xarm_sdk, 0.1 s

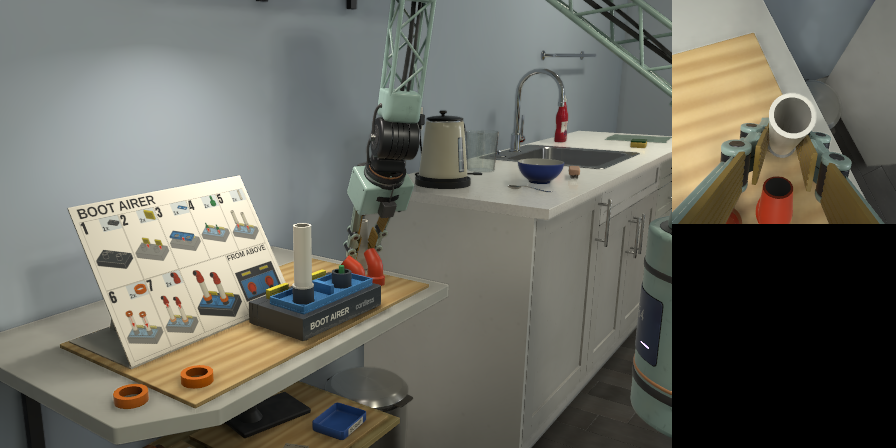R 696 -349 62, 26 -43 -86, -85 -53 1, 33. Base. Camera 486 1211 518, 17 -96 -24, -99 -17 0
arm.set_servo_cartesian([696.2, -348.9, 62.2, 179.5, -30.4, -57.7])
arm.set_gripper_position(158)
base.move(0.0, 0.0, 0.0)

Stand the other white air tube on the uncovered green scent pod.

arm.set_servo_cartesian([697.6, -347.3, 79.2, 179.6, -30.4, -57.7])
arm.set_gripper_position(131)
base.move(0.0, -0.2, 0.0)
